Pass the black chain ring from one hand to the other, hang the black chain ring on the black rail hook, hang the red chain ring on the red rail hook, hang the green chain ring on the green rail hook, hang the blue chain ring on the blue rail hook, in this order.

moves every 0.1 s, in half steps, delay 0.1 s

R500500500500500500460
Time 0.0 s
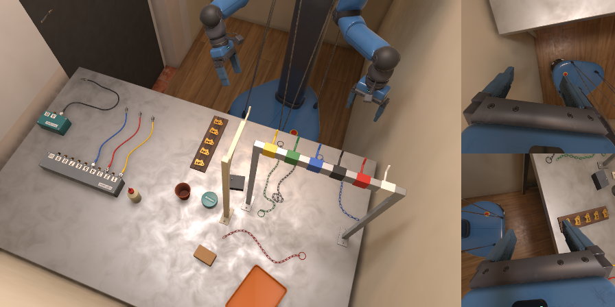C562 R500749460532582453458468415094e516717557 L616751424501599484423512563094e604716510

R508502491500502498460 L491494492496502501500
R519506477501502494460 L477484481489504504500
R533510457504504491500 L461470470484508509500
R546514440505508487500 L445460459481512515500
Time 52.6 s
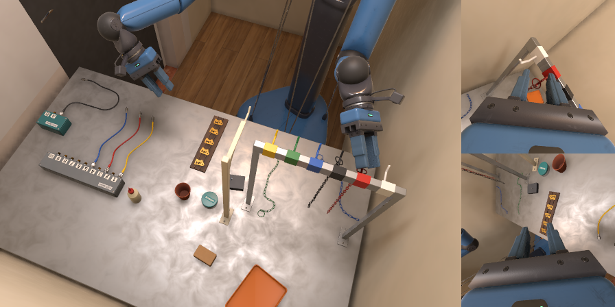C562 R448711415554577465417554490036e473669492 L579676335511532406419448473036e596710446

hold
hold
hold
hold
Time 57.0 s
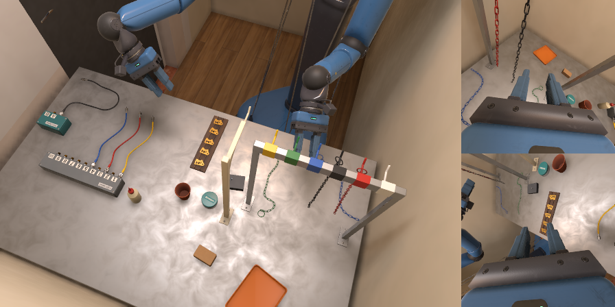C562 R448711415554577465417554490036e473669492 L550719359486550415402482505036e604717470

L457600490512520482500
L457598490511520486500
L457598490509520487500
L458596488504518491500
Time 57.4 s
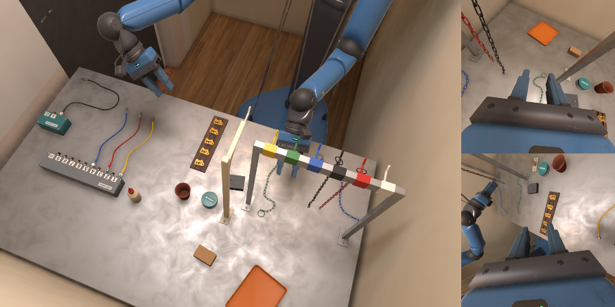C562 R448711415554577465417554490036e473670492 L540742357481559422402494519036e601716466

L460596486502516492500
L465588481501514494500
L471578480501512496500
L479556484
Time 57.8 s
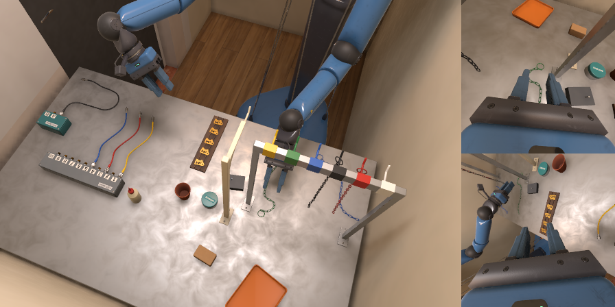C562 R448711415554577465417554490036e473670492 L532763353476562425405499530036e596714460

L488534489500504500500
L495516495500502500500
hold
hold
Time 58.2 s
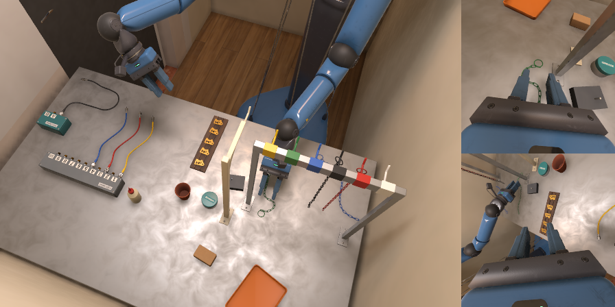C562 R448711415554577465417554490036e473670492 L529770351475562426405500532036e592712455

hold
hold
hold
hold
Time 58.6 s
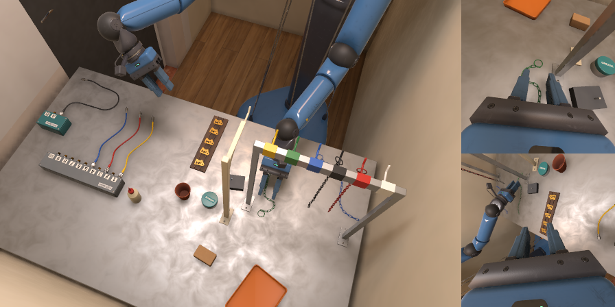C562 R448711415554577465417554490036e473669492 L529770351475562426405500532036e592712455

hold
L500498500
hold
hold
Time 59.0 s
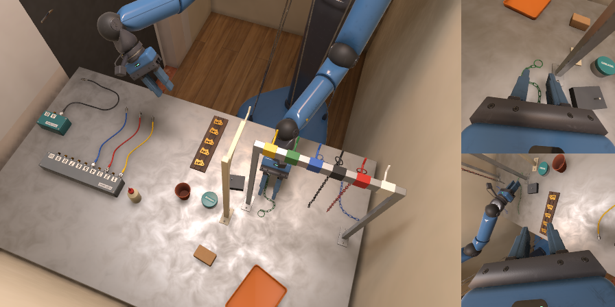C562 R448711415554577465417554490036e473669492 L529769351475562426405500532036e592712455

hold
hold
hold
hold
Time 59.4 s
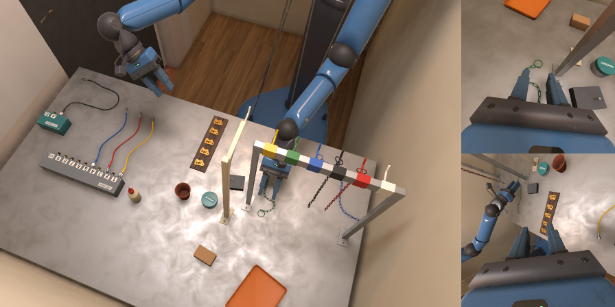C562 R448711415554577465417554490036e473669492 L529769351475562426405500532036e592712455

hold
hold
hold
hold
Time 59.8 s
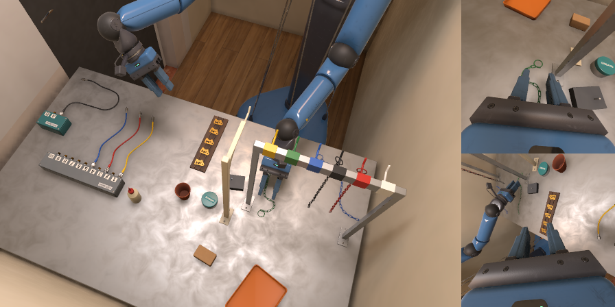C562 R448711415554577465417554490036e473669492 L529769351475562426405500532036e592712455

hold
hold
hold
hold
